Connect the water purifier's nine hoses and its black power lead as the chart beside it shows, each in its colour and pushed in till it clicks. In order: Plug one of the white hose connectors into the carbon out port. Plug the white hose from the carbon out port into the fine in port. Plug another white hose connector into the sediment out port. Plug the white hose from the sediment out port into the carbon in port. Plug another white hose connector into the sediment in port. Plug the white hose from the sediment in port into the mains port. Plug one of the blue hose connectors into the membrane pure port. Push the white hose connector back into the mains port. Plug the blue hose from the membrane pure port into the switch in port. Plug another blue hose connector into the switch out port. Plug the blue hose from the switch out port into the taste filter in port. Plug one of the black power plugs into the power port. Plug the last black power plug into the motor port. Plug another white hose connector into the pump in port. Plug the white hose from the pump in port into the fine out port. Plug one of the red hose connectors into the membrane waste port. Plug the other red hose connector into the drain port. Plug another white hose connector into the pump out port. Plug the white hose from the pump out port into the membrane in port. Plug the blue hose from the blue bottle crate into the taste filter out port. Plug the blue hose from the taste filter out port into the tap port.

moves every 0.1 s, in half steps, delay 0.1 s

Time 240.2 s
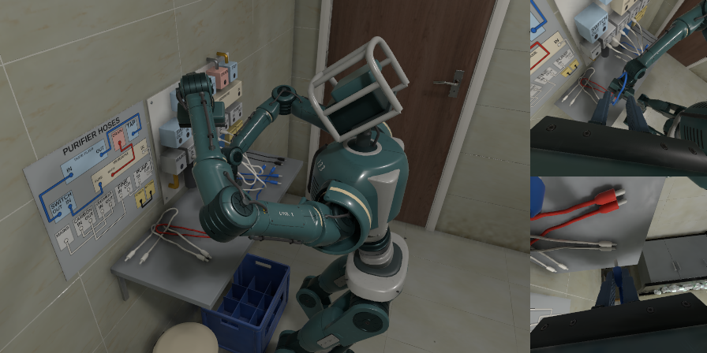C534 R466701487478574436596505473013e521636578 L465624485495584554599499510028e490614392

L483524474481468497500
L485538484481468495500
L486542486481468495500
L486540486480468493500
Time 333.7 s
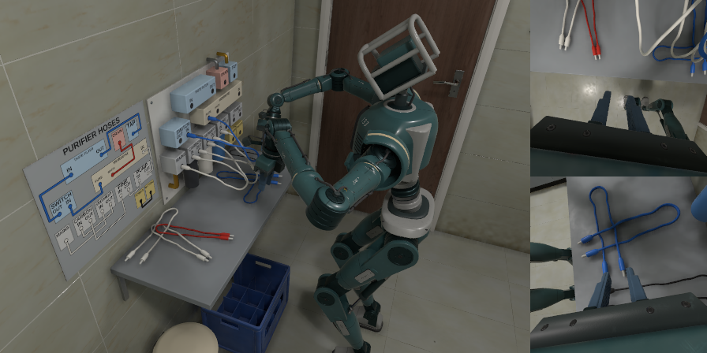C534 R506711617481585451406500535028e585650668 L506682510483598510552500585028e542645436

hold
hold
R498514501496500502500
R495530504493500503500e499518503
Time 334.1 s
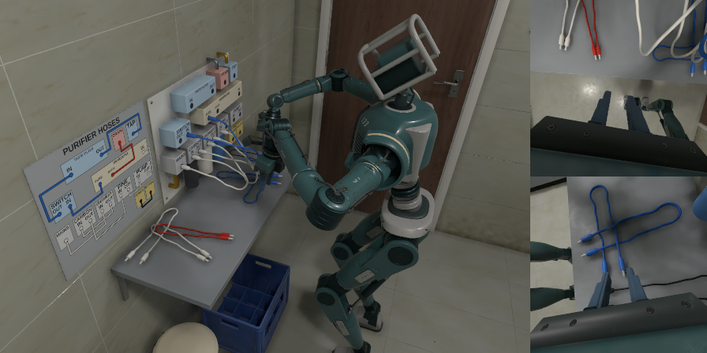C534 R506711617482585450406500534028e585650668 L506682510483598510552500585028e542645436

R496542506491498504500
R496546506493498503500
R497542503494498502500
R497530499496500502500
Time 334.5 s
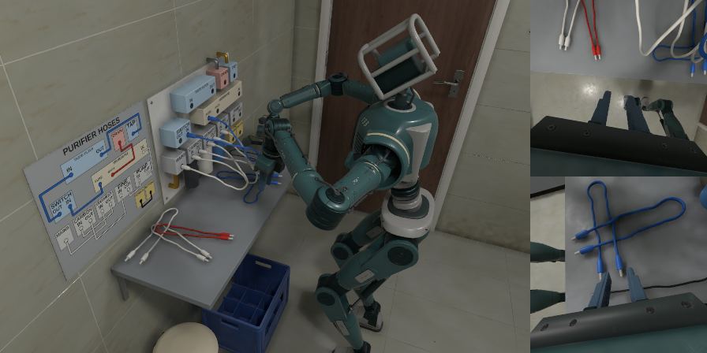C534 R505719618481582446406500533028e585656668 L506682510483598510552500585028e542645436

R497518499498500501500
R499510498
R500504500
R500502500
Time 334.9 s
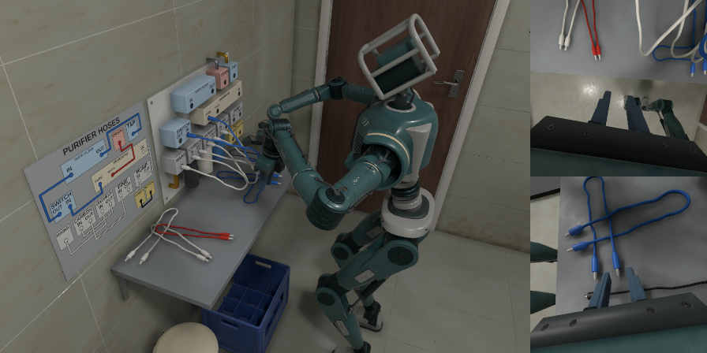C534 R505724618480581444406500533028e585659667 L506682510483598510552500585028e542645436

hold
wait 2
R502506499498500501500
R502512499496500500500
R500516500
